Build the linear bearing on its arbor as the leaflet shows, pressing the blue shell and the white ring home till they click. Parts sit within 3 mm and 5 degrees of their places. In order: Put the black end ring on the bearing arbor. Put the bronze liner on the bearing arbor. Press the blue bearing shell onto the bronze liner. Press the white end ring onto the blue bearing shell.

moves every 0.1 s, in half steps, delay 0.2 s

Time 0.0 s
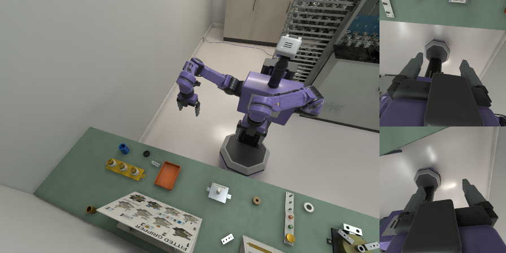C554 R488681408500600500410500544094e498661484 L559673358500600500410500544094e629647394

hold
R500494500 L500494500
R500482500e500482500 L500482500e500482500
R500464500e500464500 L500464500e500462500
R502448501e500448500 L502448501e500448500
R502438501e504442497 L502436501e494456499
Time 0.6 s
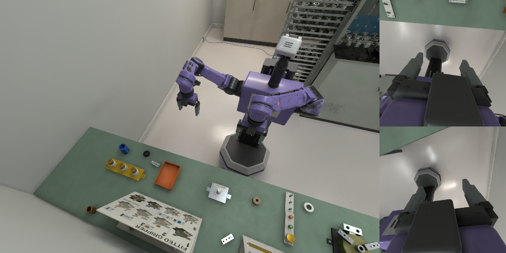C554 R488678408500600500410500544094e498658484 L559670358500600500410500544094e629645394

R502440501e505444498 L502440501e494456499
R500446500e503448499 L500446500e496454500
R500452500e500452500 L498454499e500452500
R500452500e500452500 L500454500e500450500
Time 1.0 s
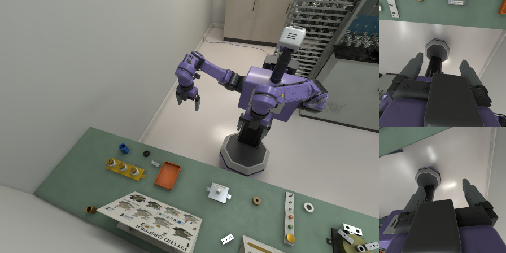C554 R488667408500600500410500544094e499647483 L560659358500600500410500544094e628636394

R500460500e497458501 L500460500e504448500
R500474500e494470503 L503474499e509454500
hold
L500498500
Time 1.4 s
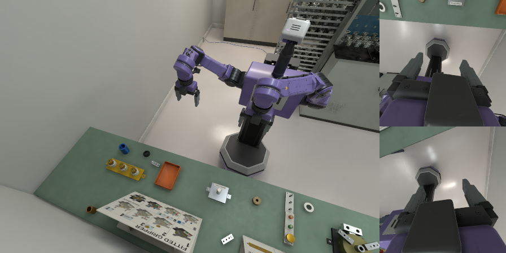C554 R488660408500600500410500544094e498640484 L559652358500600500410500544094e629627394

hold
hold
hold
hold
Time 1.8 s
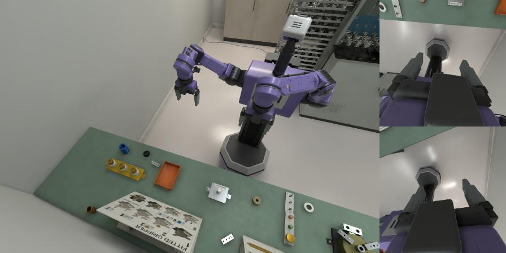C554 R488660408500600500410500544094e498639484 L559652358500600500410500544094e629626394

hold
Le505504487
Le507508479
Le510510474
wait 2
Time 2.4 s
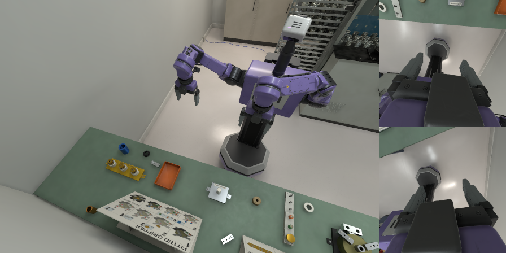C554 R488660408500600500410500544094e498639484 L559652358500600500410500544094e630627391

R502500501
hold
hold
hold
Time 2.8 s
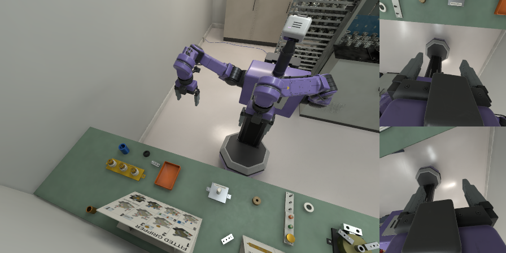C554 R488660408500600500410500544094e498639484 L559652358500600500410500544094e630628390

hold
B500500497
B500500490
B500500481
B500500473
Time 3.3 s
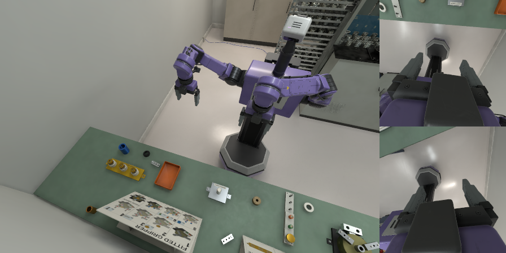C554 R488660409500600500411500545094e498639485 L558652358500600500411500545094e630628390

R498500504 L496500503 B500500466
B500500458
L499500502 B500500451
B500500445
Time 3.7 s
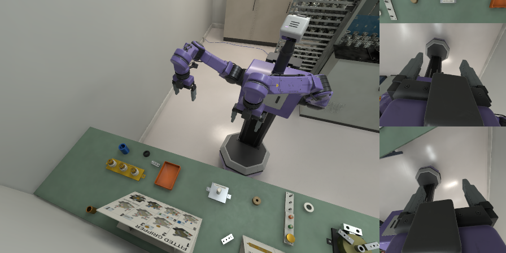C554 R483660422500600500415500553094e500639496 L548652365500600500415500553094e622628390

R501498503 B500500439
L499498502 B500500433
R500500504 B500500428
B500500423
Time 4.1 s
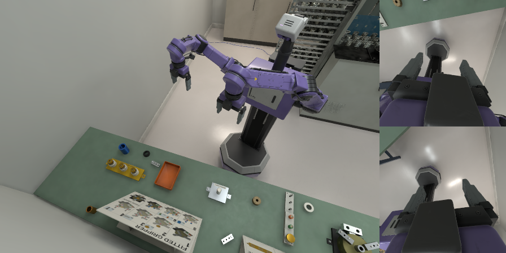C554 R477660446500600500426500567094e507639517 L532652379500600500426500567094e609628391

L501500503 B500500419
B500500416
R502498501 B500500414
B500500413
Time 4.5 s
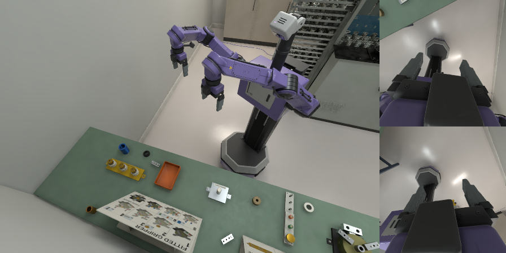C554 R476660480500600500443500582094e521640542 L514652402500600500443500582094e592628396

B500500412
B500500411
B500500412
B500500413
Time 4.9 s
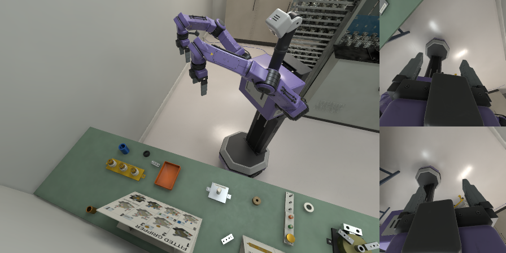C554 R484660516500600500465500594094e543640565 L501652431500600500465500594094e575628406

B500500415
B500500418
B500500422
B500500427
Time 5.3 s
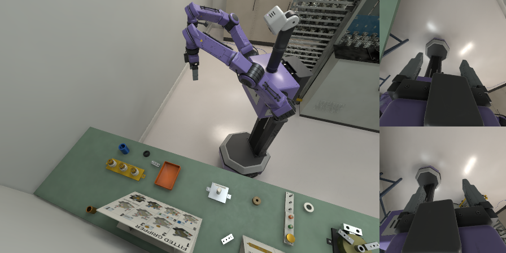C554 R500660548500600500489500599094e569640581 L496652462500600500489500599094e562628419

B500500431
B500500437
R499500497 B500500442
L499500497 B500500449
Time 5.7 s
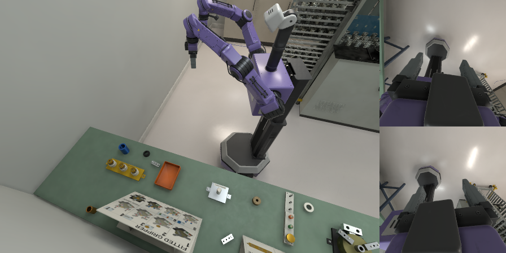C554 R519660571500600500509500600094e593640589 L497652487500600500509500600094e553628432

B500500456
R499498497 B500500464
B500500471
R497498496 B500500479
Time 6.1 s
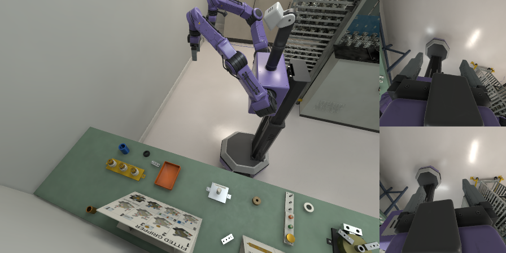C554 R533660584500600500522500598094e609640592 L501652503500600500522500598094e549628442

L499500497 B500500487
L498500495 B501500496
B507500507
B517500521
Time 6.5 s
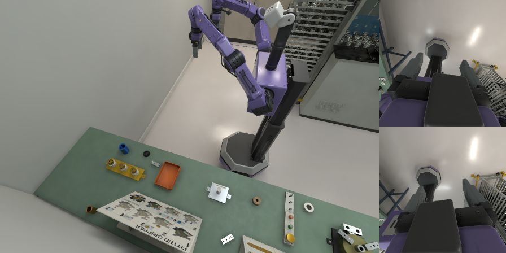C554 R538660587500600500526500597094e614639592 L502652508500600500526500597094e548628445

R492502498 B529501535
R485504498 B540502548
B550503559
R489502496 L489504494 B558503567
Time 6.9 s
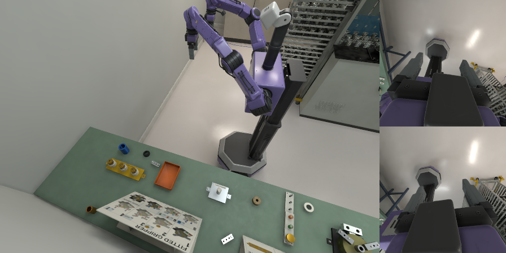C554 R518659582499600500517501598094e592639593 L490652499499600500517500598094e540627440

B564504573
B568505578
B569505580
R498500495 B568505577
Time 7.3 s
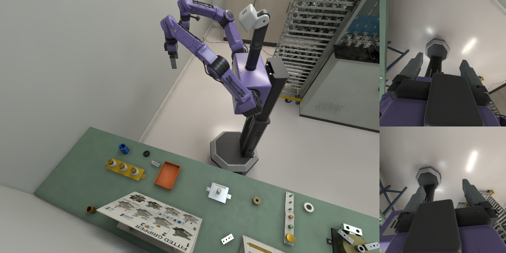C554 R471660562500600499497501600094e542639588 L460652475500600500497500600094e522627427

B565504574
B560504568
B552503560
B543502550
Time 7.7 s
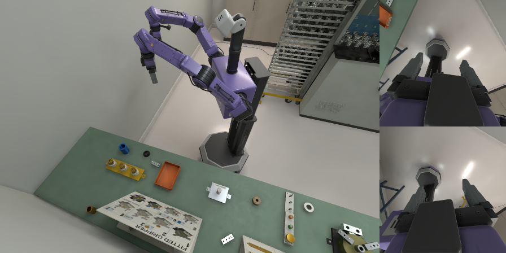C554 R426660531500600500476500597094e491639573 L435652444500600500476500597094e507627411

R508496502 L507496504 B532502537
B521501524
R508496507
R509496509 L507496508
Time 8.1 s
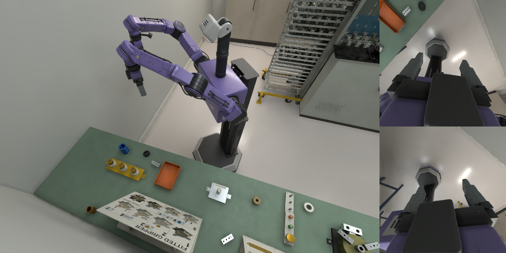C554 R406660510501600500464500593094e466639560 L424653425500600500464500593094e500628401

hold
hold
hold
hold
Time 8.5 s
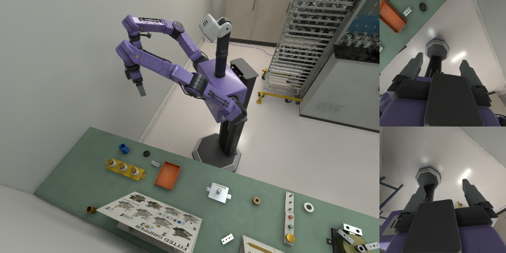C554 R408659512500600500464500593094e466639560 L425652427500600500465500593094e499628402

L499500497
hold
hold
L497518489500506500500
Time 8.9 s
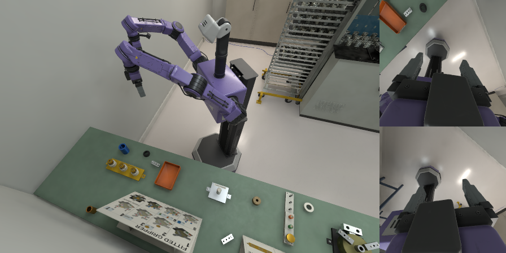C554 R407660511500600500464500593094e466639560 L425652426500600500464500593094e499628402

L490542472500514500500
L484572455500526500500
L483588443500536500500
L484596438500542500500
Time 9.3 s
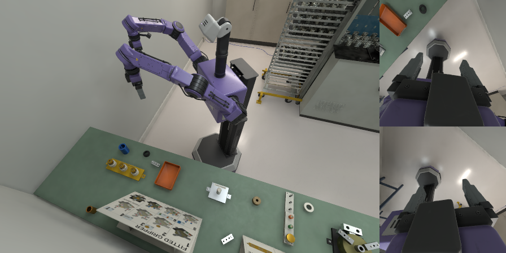C554 R407660511500600500464500593094e466639560 L424658422500600500472500596094e500627397

L483596440500542500476e495522431
L483594443500542500500
L483592445500544500500
L484588446500544500500
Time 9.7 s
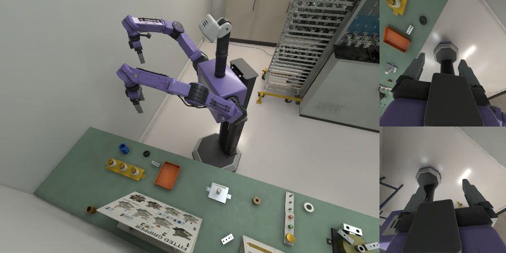C554 R407660511500600500464500593094e466639560 L420676411500600500498500600070e499630385

L484586446500544500500
L484584446499544502500
L484586446499544502500e488546452
L484586446499542502500e488550455
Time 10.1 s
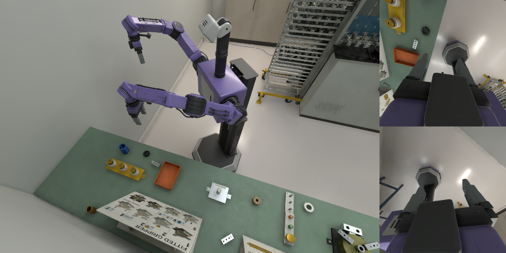C554 R407660511500600500464500593094e466639560 L417692401501600500526500597070e497637376

L483588447502542501500
L483590447500542500500
L485592448500544500500
L487596449500544500500
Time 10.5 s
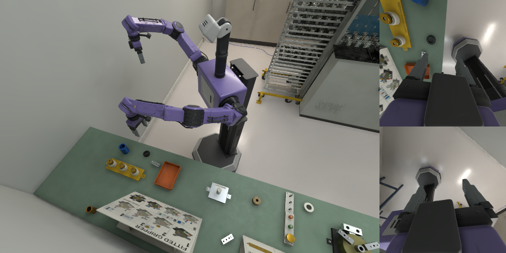C554 R407660511500600500464500593094e466639560 L414708391500600500551500586070e494646369

L486600451499544502500e489564471
L487608457499542502500
L489610462499538502500
L493598476500528500500
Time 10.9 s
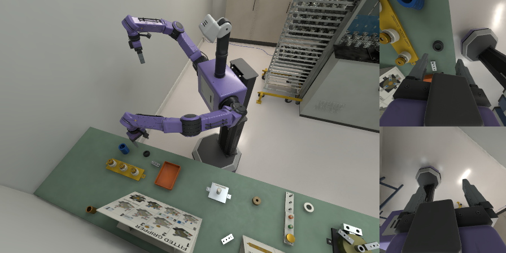C554 R407660511500600500464500593094e466639560 L411727383500600500573500569070e492658364

L496576486500518500500
L497542496
L500518500
L500502500
